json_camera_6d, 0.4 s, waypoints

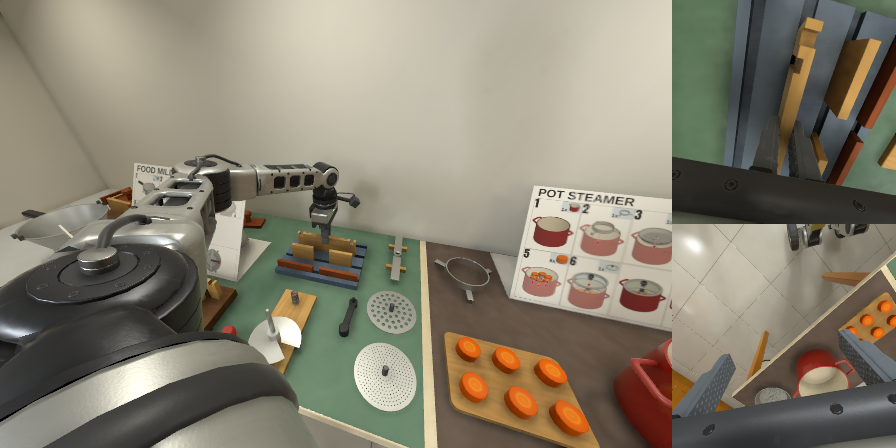R 395 152 -96, 0 83 56, -67 -42 61, 110. L -31 45 709, 0 83 56, -27 54 -80, 11. Base. Head 48 34. Camera 504, 0 -83 -56
{"right": {"position": [0.395, 0.152, -0.096], "rotation": [-0.742, 0.374, -0.556, -0.670, -0.417, 0.615], "gripper": 0.110}, "left": {"position": [-0.031, 0.045, 0.709], "rotation": [0.964, 0.146, -0.222, -0.266, 0.538, -0.800], "gripper": 0.011}, "base": [0.000, 0.000, 0.000], "head": [0.838, 0.594]}

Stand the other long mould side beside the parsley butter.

{"right": {"position": [0.395, 0.152, -0.097], "rotation": [-0.742, 0.374, -0.556, -0.670, -0.416, 0.615], "gripper": 0.110}, "left": {"position": [-0.031, 0.032, 0.700], "rotation": [0.964, 0.146, -0.222, -0.265, 0.538, -0.800], "gripper": 0.000}, "base": [0.000, 0.000, 0.000], "head": [0.835, 0.594]}
